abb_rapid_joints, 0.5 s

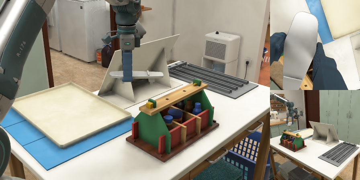R joints -23 39 75 0 66 61, 628 249 1112, -1 0 -100, 62 78 -1, 57. Torso joints 264. Base. Camera -40 -544 1513, 61 68 -41, 75 -67 -1
MoveAbsJ [-22.5,39.2,74.9,0.1,66.1,61.0], vmax, fine, tool0;
g_MoveTo 56.6;
Set_torso [264.5];
Set_base [0.0,0.0,0.0];

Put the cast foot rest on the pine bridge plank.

MoveAbsJ [-15.2,40.6,73.3,-0.3,66.7,31.8], vmax, fine, tool0;
g_MoveTo 46.8;
Set_base [0.0,0.1,0.0];
